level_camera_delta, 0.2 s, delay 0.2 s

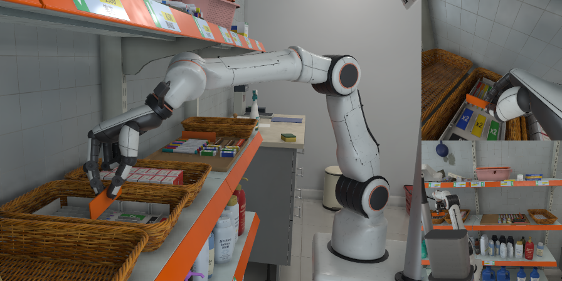R -212 271 840, -10 96 -27, -98 -5 19, 0, tips 21 57 176, 34 76 178, 9 76 178, -14 61 79, -31 60 72. Base. Camera 357, 0 19 98, 100 -1 0

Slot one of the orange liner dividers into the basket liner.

R501502499499500500501t501514495i498493497m500492496r500500500l501500500 B500500500
